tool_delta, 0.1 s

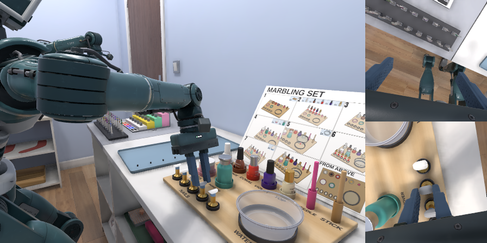R 42 270 505, 16 95 -25, -86 0 -51, 23. L -411 72 1094, 0 100 0, 67 0 -74, 110. Base. Camera 335, 0 23 97, 100 1 0

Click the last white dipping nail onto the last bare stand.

R502500495500499500477 L500501500 B500500500
